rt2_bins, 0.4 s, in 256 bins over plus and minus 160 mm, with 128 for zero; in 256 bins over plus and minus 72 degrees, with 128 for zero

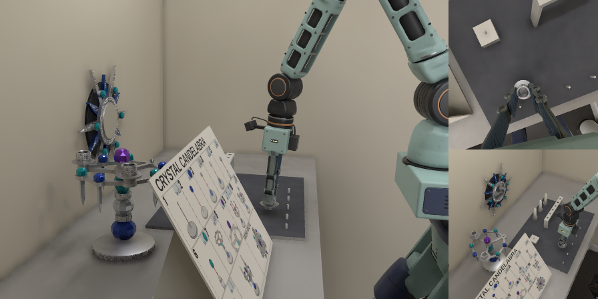R 411 -53 859, 9 -1 -100, -13 -99 0, 28. Base. Camera 338 1184 1268, 15 -96 -23, -99 -16 2

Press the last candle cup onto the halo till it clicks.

0 128 128 152 128 128 128 217 128 128 128
